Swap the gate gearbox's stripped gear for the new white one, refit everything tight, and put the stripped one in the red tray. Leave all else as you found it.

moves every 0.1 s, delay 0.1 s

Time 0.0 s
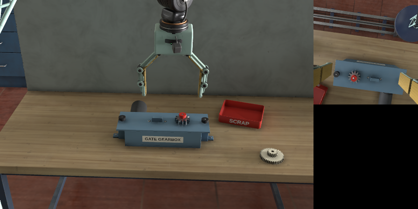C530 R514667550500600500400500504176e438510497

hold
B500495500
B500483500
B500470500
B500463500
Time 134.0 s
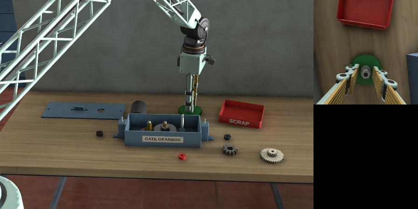C530 R537710616500600500470500405041e472558546

R500462499500500500490
R497459495
R493463488
R485470475499501500500
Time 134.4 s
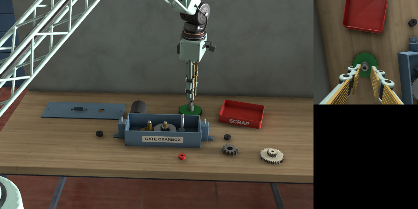C530 R536694613501600500470501405031e468548541

R478476462499503500500
R473484453500504501500
R472489450499504501500
R471494449499504502500
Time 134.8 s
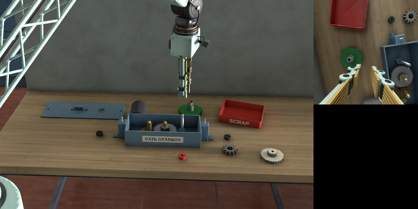C530 R524688594502600501465502407031e459531528

R470497450498504502500
R471502450498504502500
R472508452498504501500
R478517462498504501500
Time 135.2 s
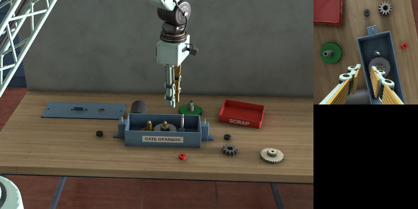C530 R514688576501600502460502408031e453519517

R484525474
R492532487
R498532495498501502500
R500524500
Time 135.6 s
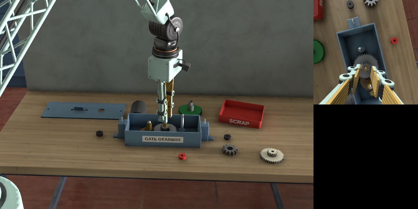C530 R510700569500600501457501410031e456522518

R500516500
R500506500
R500503500
hold
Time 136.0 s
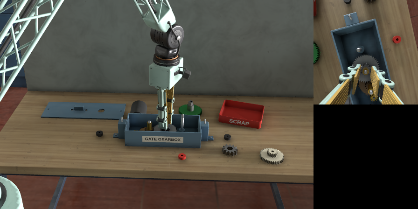C530 R510704569500600500457500410031e458525520

R500500500500500500483
hold
R500500500
hold
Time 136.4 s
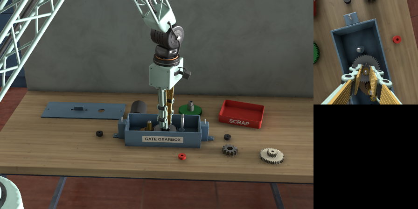C530 R510704569499600500457500410016e459525520

hold
hold
R500500500500500500497
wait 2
R500494500
R500487500
R500479500
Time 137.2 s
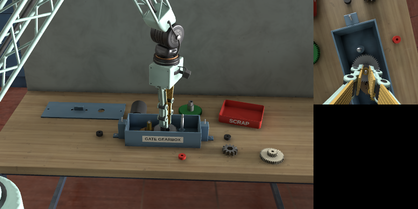C530 R510702569500600500457500410016e457524519

R500477498
R500477489
R499480477
R498490462
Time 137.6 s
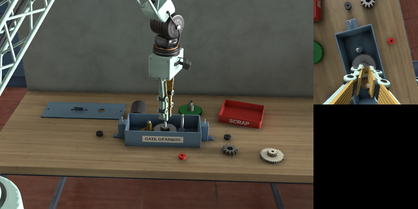C530 R509693564500600500457500410016e453517513

R497501451500500500500
R497517449
R497529454
R498540467
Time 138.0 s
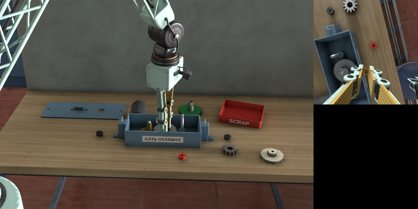C530 R508698544500600501457501410016e456515504

R499544478
R500539489
R499531494
R499519498
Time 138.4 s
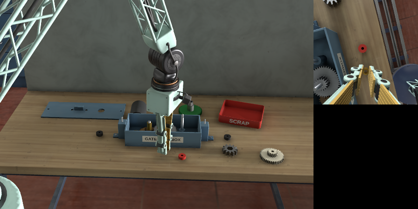C530 R508715538499600500457500410016e467523508

R500512500
R500505500
hold
hold
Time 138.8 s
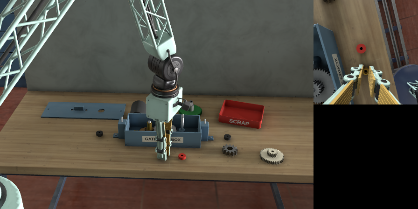C530 R508717538500600500457500410016e468525509

R500500500500500500514
hold
hold
hold
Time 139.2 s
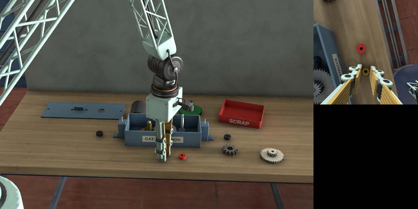C530 R508717538500600500457500410030e468525509

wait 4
R500495500
R500487500
R500476500500499500500
R500467501500498500516
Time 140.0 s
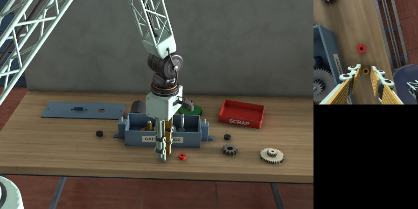C530 R508712538500600500458500409030e465522507

R501458507500497500500
R501455514500496500500
R501461527499495501500
R502470538499495501500
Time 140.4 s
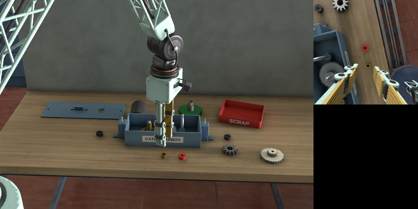C530 R508696542501600500462501408046e454513503

R503481548499496501500
R502491550500496500500
R502503546501496500500
R502514537501497500500
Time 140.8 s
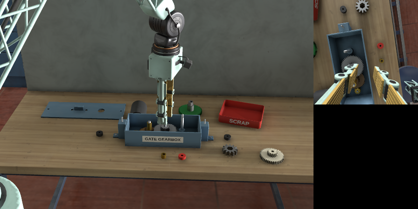C530 R509689561500600499468499405046e452516512

R502525522
R501533510502499500500
R500533502
R499529500
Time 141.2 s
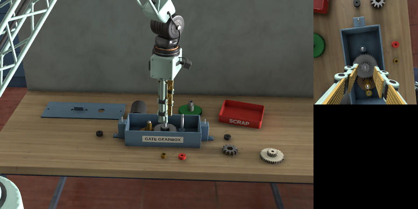C530 R510700569499600499470499405046e457524520

R499521500
R500514499
R500506500
hold
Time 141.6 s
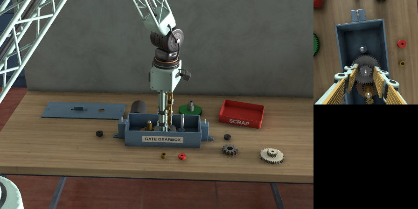C530 R510708569500600500470500405047e460527522

hold
R500500500500500500479
hold
hold
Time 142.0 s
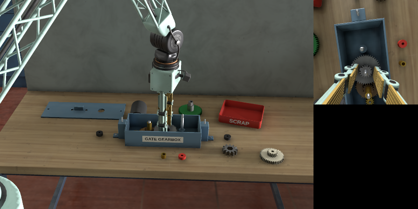C530 R509708569500600500470500405041e460527522

hold
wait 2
R500500500500500500493
R500500500500500500504
hold
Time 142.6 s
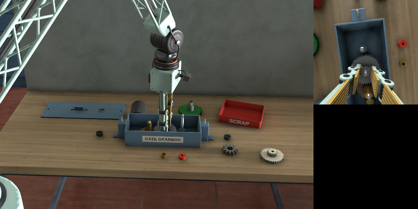C530 R509708569500600500470500405030e460527522

hold
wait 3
R500494500
R500487500
R500477500
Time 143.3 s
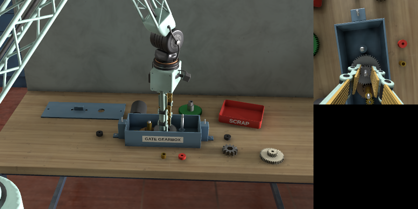C530 R509706569500600500470500405030e459526521

R500471500
R500468500
R500468500
R502469500
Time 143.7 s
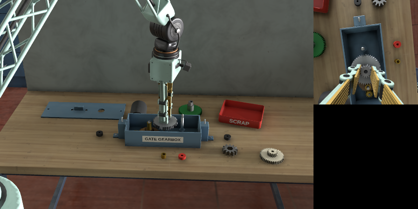C530 R509694569500600500470500405030e453519516

R506469500
R518473499
R532479499
R545490498
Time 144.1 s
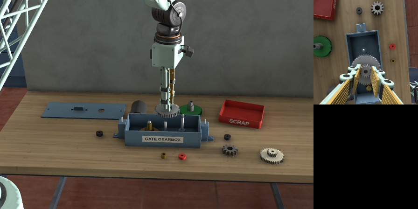C530 R514682568500600500470500405030e452516511

R552499498
R556506498
R556510498
R554513498
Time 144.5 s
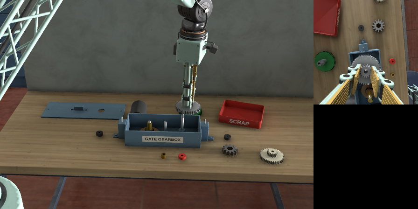C530 R539682568497600500470499405030e466525512

R554515498
R553517498
R553520498
R552521498
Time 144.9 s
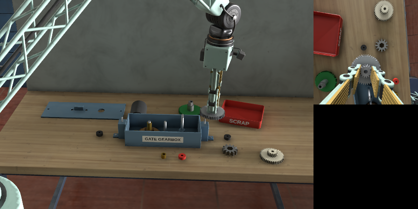C530 R558688567498600499470499405030e481539513

R552523498
R550525498
R549528498
R545531499
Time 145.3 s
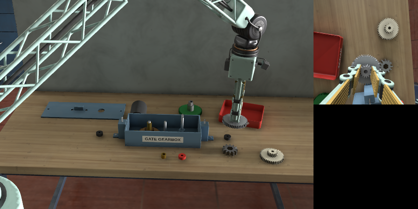C530 R579697566497600499470499405030e496556514

R539533499
R526531499
R514525500
R505517501
